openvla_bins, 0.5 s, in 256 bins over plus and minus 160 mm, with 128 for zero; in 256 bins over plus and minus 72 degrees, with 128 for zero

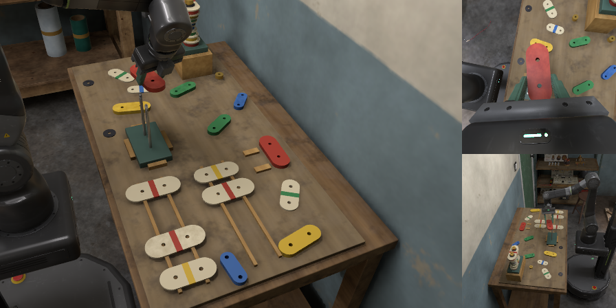R -199 -193 1094, -34 35 87, 80 -38 47, 49. Camera 823, 4 -74 -67

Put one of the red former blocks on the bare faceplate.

116 159 118 128 144 142 83
